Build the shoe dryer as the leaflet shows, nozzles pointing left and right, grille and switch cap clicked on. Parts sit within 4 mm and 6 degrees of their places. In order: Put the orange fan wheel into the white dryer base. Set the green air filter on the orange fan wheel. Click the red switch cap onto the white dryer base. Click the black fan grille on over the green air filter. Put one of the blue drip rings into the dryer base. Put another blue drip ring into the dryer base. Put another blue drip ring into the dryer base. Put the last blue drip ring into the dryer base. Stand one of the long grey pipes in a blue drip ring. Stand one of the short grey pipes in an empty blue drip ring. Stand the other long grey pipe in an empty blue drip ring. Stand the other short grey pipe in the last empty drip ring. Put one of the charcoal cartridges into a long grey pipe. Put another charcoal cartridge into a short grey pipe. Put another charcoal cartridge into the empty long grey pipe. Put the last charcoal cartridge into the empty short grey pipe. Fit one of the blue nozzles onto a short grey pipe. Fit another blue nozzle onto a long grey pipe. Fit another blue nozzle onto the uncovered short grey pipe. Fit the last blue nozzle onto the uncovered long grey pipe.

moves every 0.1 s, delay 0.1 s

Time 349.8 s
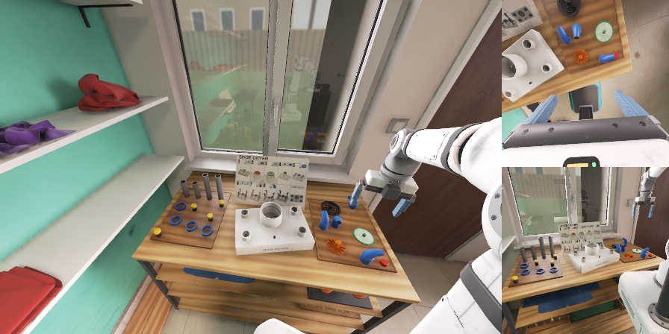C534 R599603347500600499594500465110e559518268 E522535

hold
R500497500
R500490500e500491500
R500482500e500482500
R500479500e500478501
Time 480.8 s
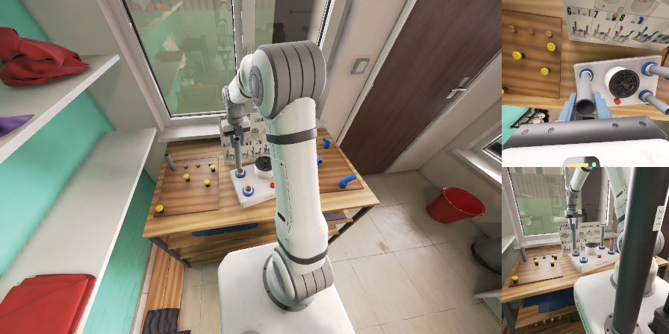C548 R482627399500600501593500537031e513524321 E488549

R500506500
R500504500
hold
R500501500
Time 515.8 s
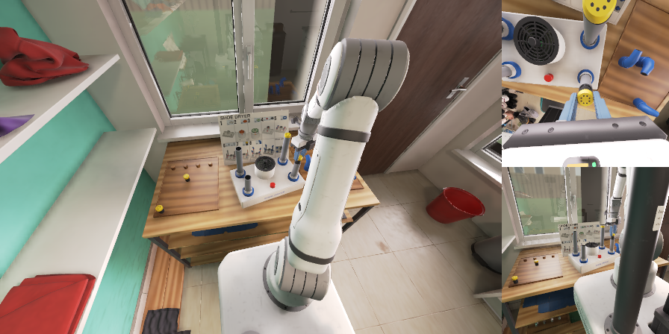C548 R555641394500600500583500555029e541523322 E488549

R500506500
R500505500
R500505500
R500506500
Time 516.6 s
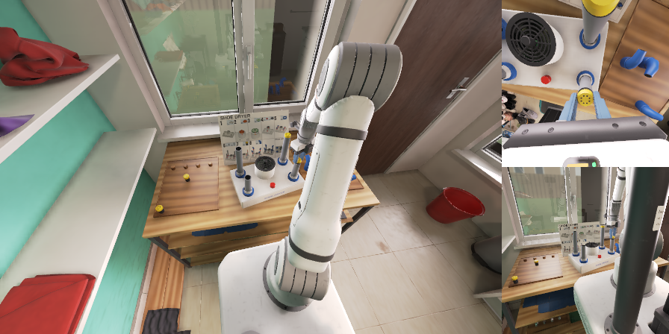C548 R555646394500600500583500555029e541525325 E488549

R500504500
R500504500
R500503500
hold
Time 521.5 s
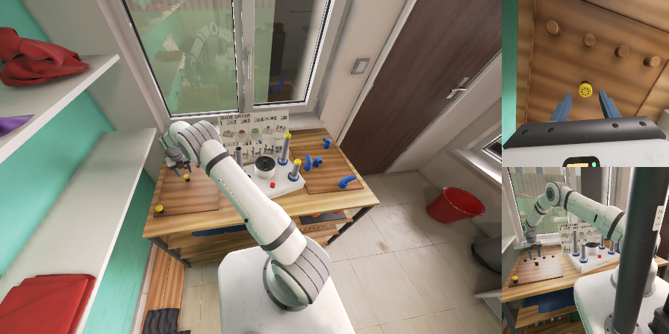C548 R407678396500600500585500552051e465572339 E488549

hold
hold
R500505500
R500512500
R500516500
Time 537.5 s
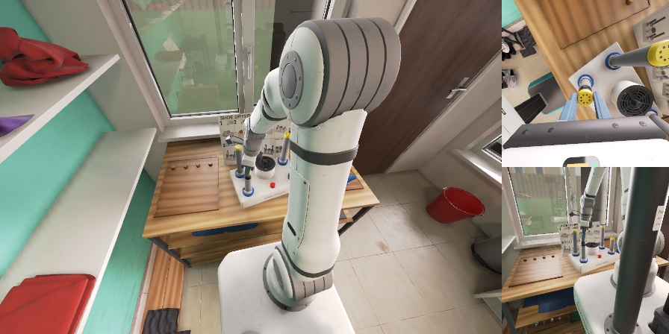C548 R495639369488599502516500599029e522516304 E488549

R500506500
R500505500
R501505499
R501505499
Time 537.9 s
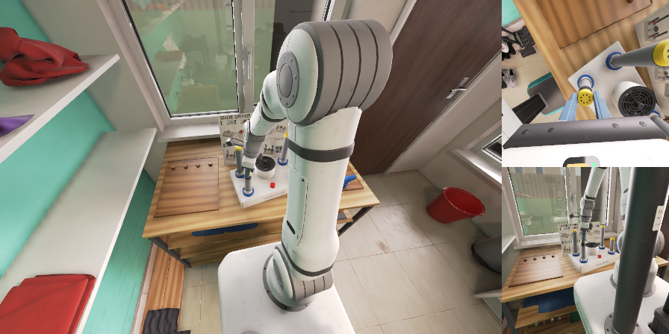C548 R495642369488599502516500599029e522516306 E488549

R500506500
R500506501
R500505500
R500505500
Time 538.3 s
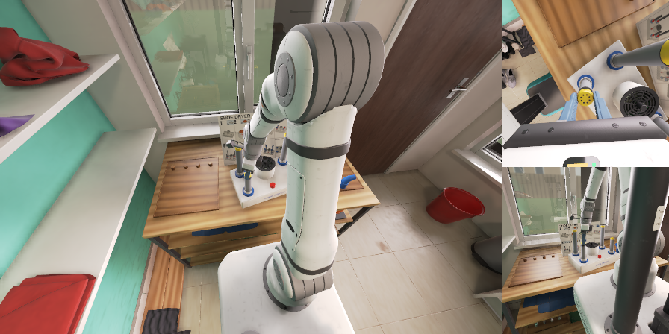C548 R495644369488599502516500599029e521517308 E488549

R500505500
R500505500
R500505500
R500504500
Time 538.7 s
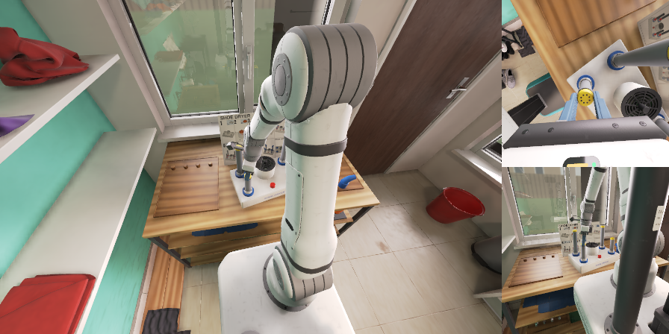C548 R495647369488599502516500599029e521518309 E488549

R500503500
hold
hold
hold
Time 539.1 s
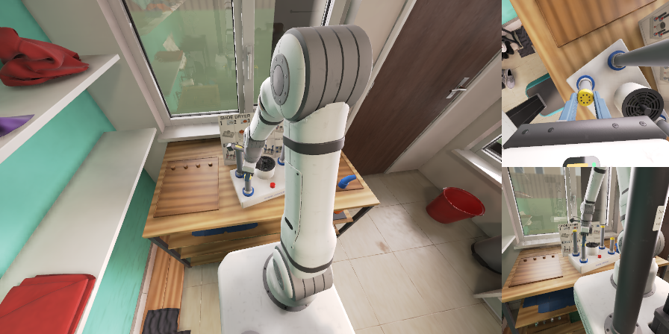C548 R495648369488599502516500599029e520518310 E488549

R500501499500500500514
hold
hold
hold
hold
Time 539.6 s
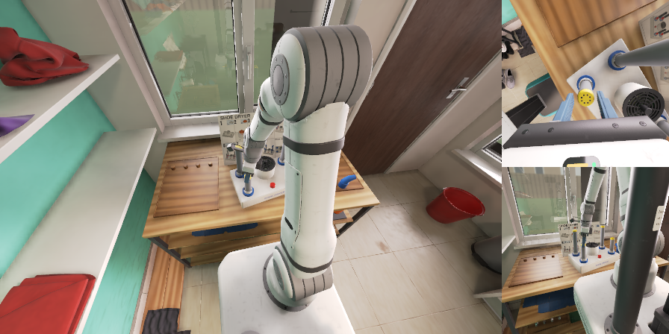C548 R495648369488599502516500599043e520518310 E488549

hold
R500496501
R500490500
R501480500
R500471500
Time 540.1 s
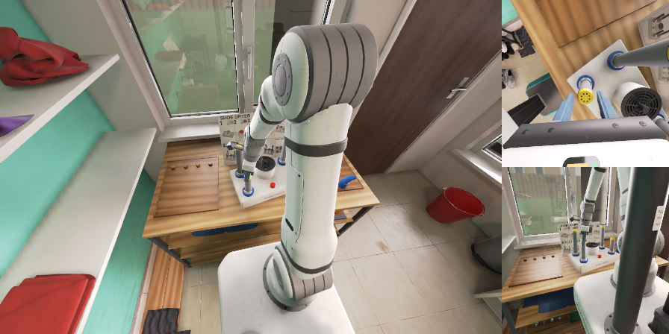C548 R495645369488599502516500599043e521518309 E488549

R500460500
R500450499
R500444499
R500444500
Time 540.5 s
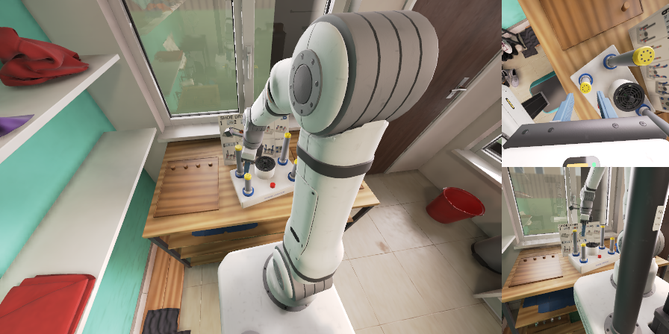C548 R495627369488599502516500599043e524514297 E488549

R500451500
R500462500
R500476500
R500487500
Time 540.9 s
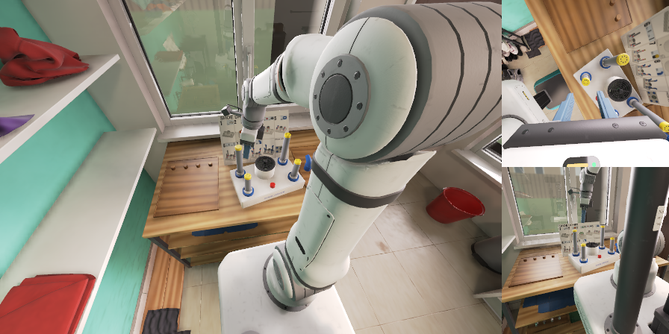C548 R495608369488599502516499599043e528512287 E488549

R500494500
hold
hold
hold
B497500499
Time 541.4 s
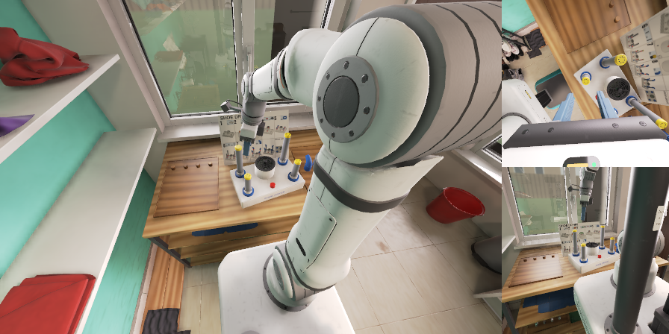C548 R495605369488599502516500599043e528512285 E488549

B490500497
B479500492
B469500487
R500499498 B460501481
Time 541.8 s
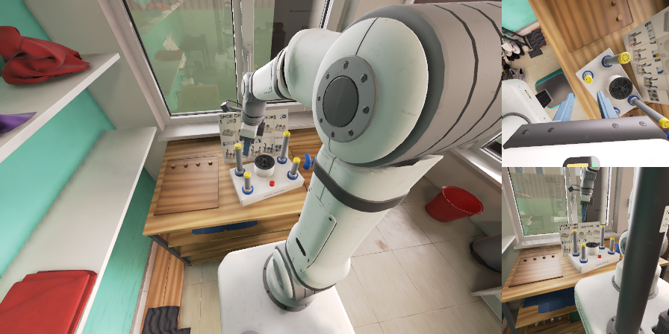C548 R495606369488599502516500599043e528512284 E488549

B454501477
B450501475
R501500500 B450501474
B452501474
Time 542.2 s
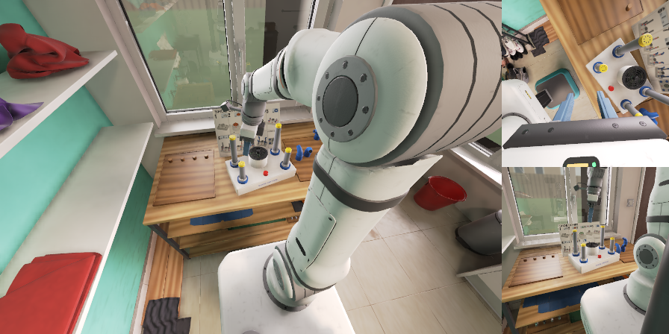C548 R495605369488599502516500599043e528512285 E488549

B457501475
B465502477
B475502482
R499501502 B486502489
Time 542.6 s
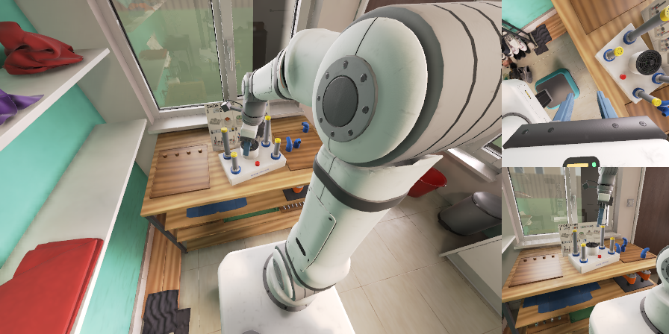C548 R495605369488599502516500599043e528512286 E488549

B496503492
B500503487
B500503477
R501499499 B500503465
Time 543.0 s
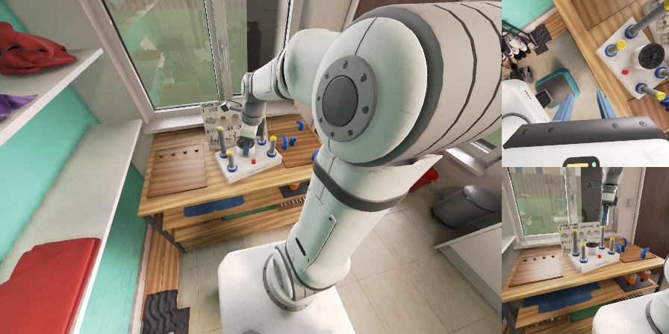C548 R495606369488599502516500599043e528512285 E488549

B500502453
R501501501 B501502439
R501501501500501500500 B501502427
B500502414
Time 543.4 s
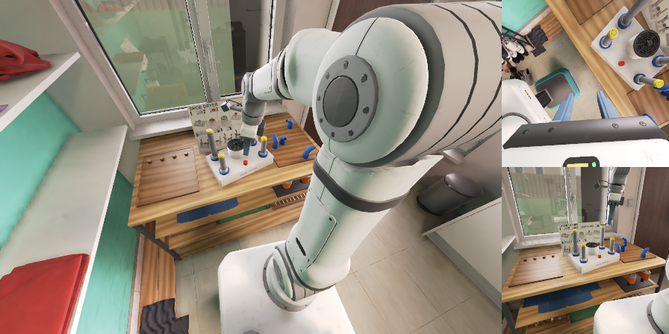C548 R495605369488599502516500599043e528512285 E488549

B500501403
R502500501 B500501397
B500500389
B501500384
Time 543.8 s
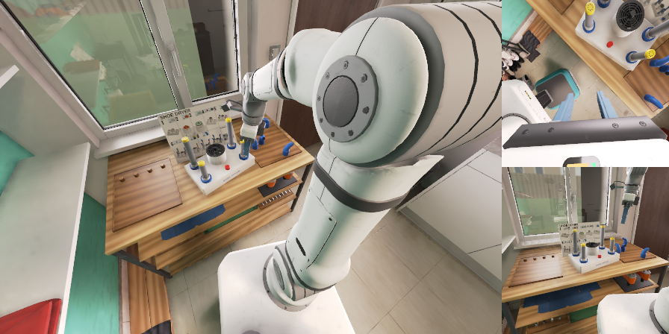C548 R496605369488599502517500599043e528512285 E488549

B501499383
B501498382
B500498384
B502496388
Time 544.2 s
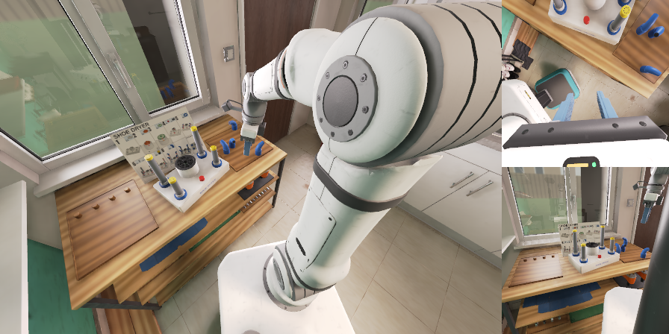C548 R496606369488599502517500599043e529512285 E488549

B503494394
B500496401
B499495409
B501492424
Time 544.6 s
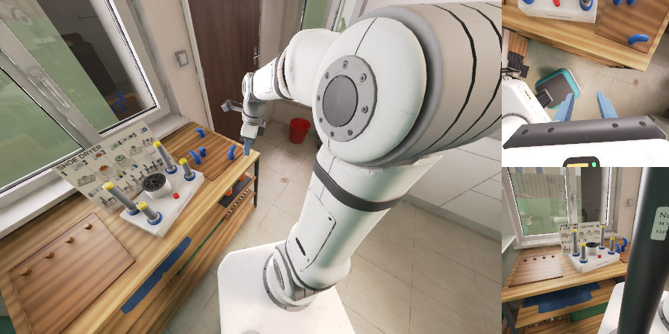C548 R496606369488599502517500599043e528512285 E488549

R502501503 B500492432
B499494443
B500491457
B499491473
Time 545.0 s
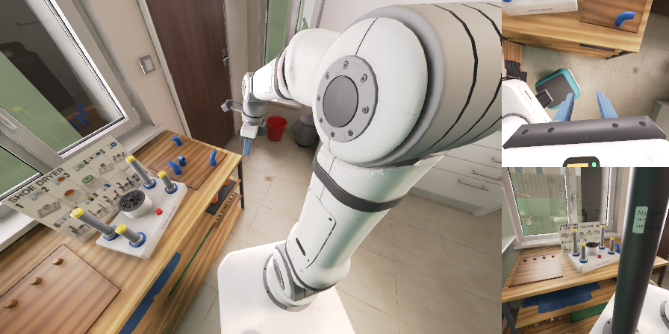C548 R496605370488599503517499599043e529512286 E488549

R500501501 B502491483
R497499497 B511491488
B521491493
R500502504499499500500 B531493503
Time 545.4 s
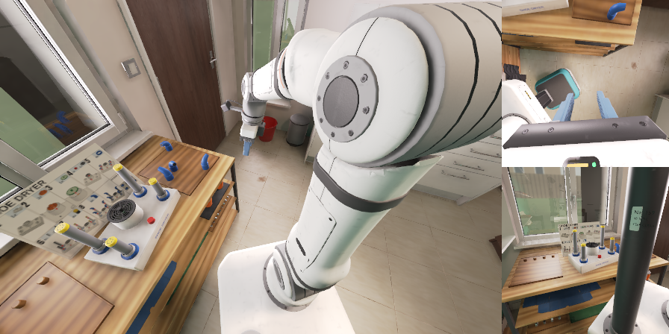C548 R495605370488599503517499599043e529512286 E488549

B538494506
R499500500 B542495505
B541495504
B538496504
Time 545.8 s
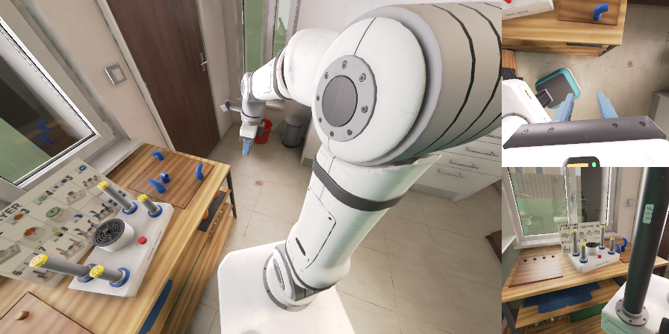C548 R495605369488599502516500599043e528512285 E488549

B532495506
B523495509
B511495513
B504495517
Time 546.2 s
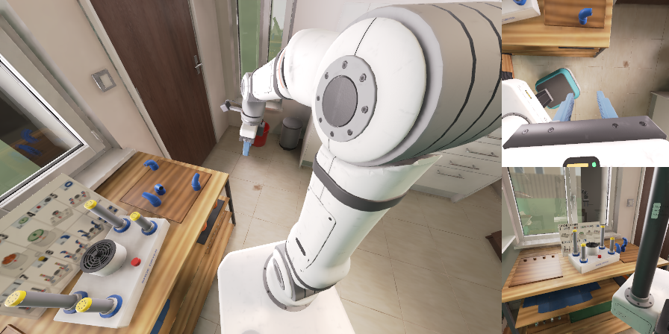C548 R495606369488599502516500599043e528512286 E488549

B502496520
B503496528
R499501501 B506496539
B508496552
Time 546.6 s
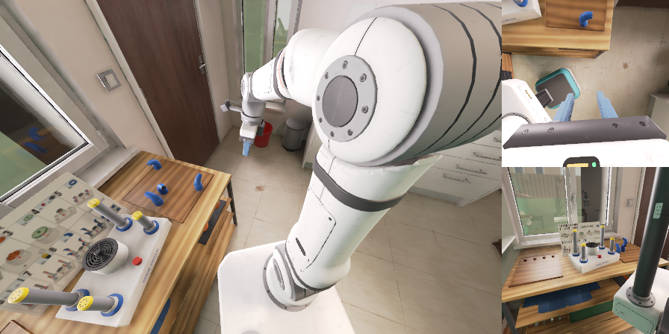C548 R495605369488599502516500599043e528512285 E488549

R499500500 B510497566
B512498579
B515499592
R499500500 B518500603
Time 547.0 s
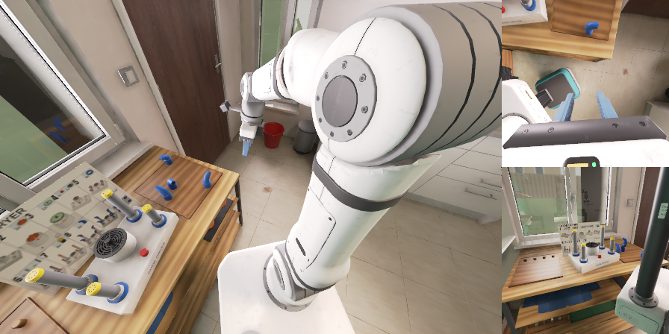C548 R495605369488599502516500599043e528512286 E488549

B519500612
R500500499 B520502620
B522504625
B523506629
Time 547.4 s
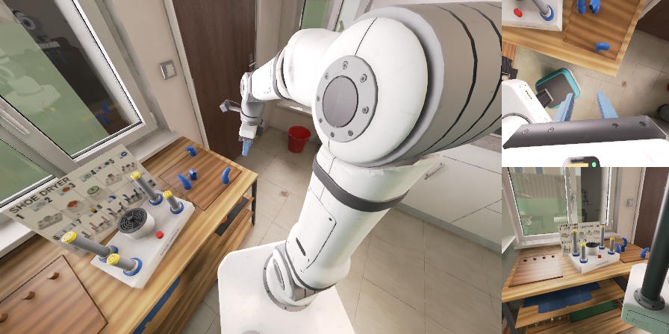C548 R494605369488599502516500599043e528512285 E488549

B523506633
B523508631
B526512623
B523509612
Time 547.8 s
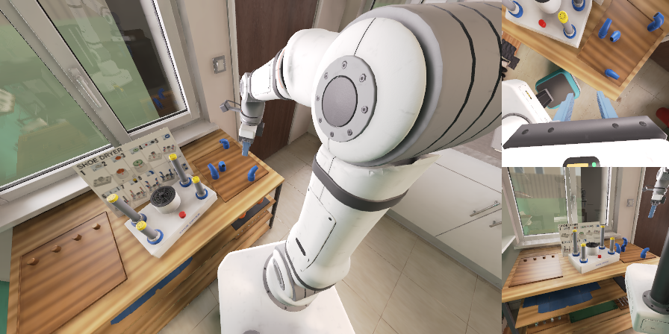C548 R494605369488599502516500599043e526512286 E488549

B518506603
B521513587
B521516567
R495504505 B514509549
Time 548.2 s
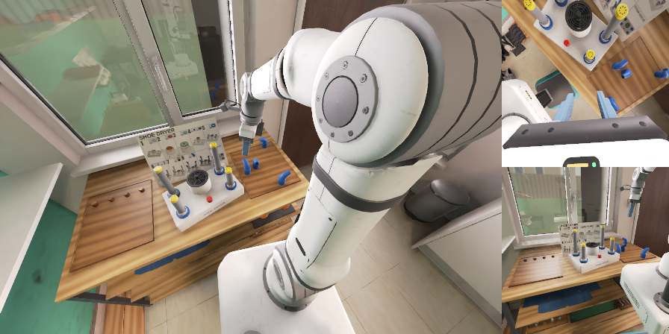C548 R494605369487599502516500599043e526512287 E488549

B511510546
B509514535
B506513535
R503499499 B504513533
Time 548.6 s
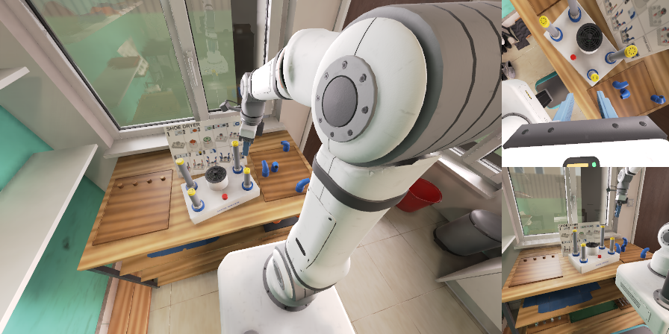C548 R495606369488599502516500599043e529512285 E488549

B503515524
B501515516
R501501501
hold
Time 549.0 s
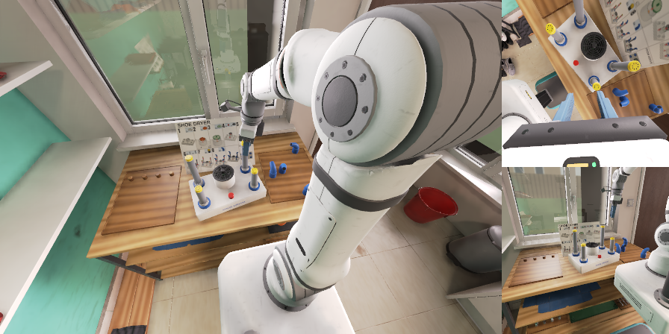C548 R495605369488599502516500599043e529512285 E488549

R500499499
hold
hold
hold
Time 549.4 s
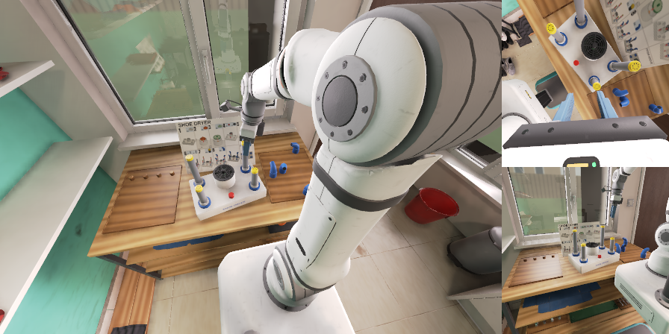C548 R495605369488599502516500599043e528512285 E488549

hold
hold
R501501501500500500519 B500500500
R506504506
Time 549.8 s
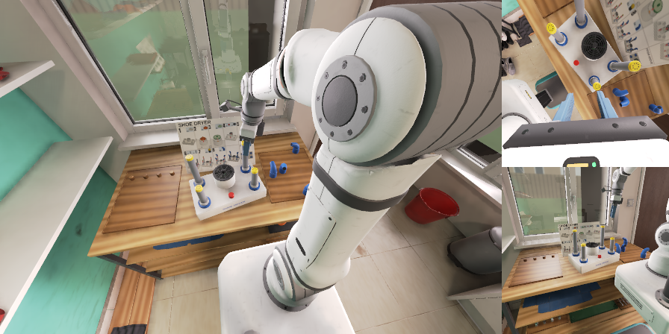C548 R495605369488599502516500599043e528512285 E488549

R513509514
R522517526500498500500
R530523535500497499500
R535527541500495498500
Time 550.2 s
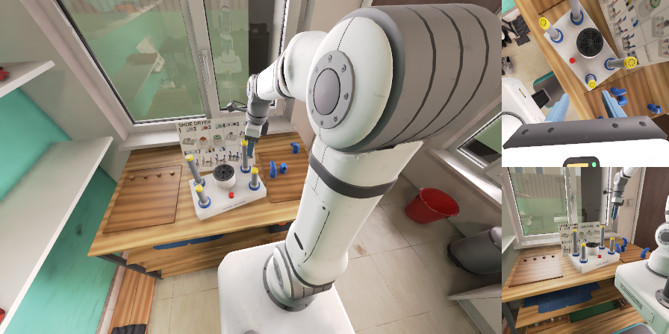C548 R500609375488599502515500599062e527513292 E488549

R538529543500494498500
R540530544500493498500
R540530544501493498500
R540530545501493497500
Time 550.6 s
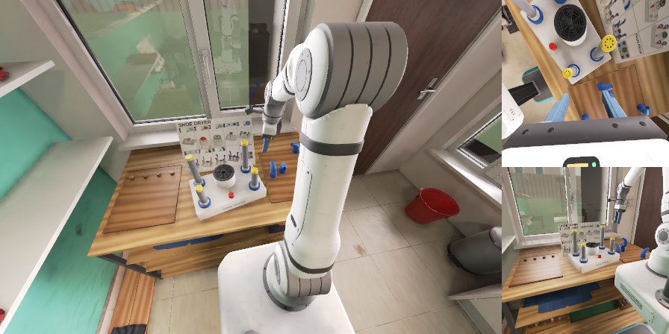C548 R515622393490599500506501600062e528518312 E488549

R540530545501492497500
R540530545501492497500
R539530545501492497500
R539530545501492497500
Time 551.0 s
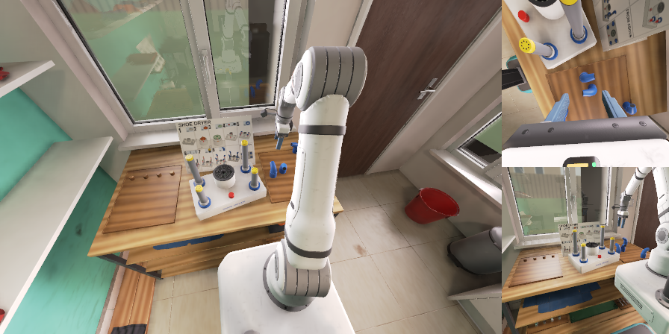C548 R532635413493600499495501600062e533529332 E488549

R540531545501492498500
R540531545501492498500
R540530546501492497500
R540530546501493497500
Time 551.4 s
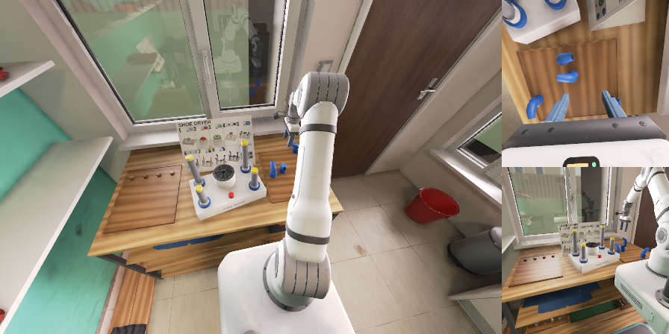C548 R548648432496600499483501599062e540545350 E488549

R539530545501494498500
R536528541501494498500
R531524535502495498500
R521517526502497499500
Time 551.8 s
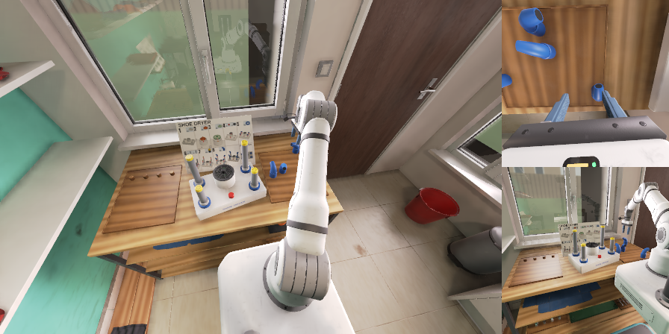C548 R564661451499600498474501597062e548570365 E488549

R514510516
R507505509
R503502505500499499500
hold
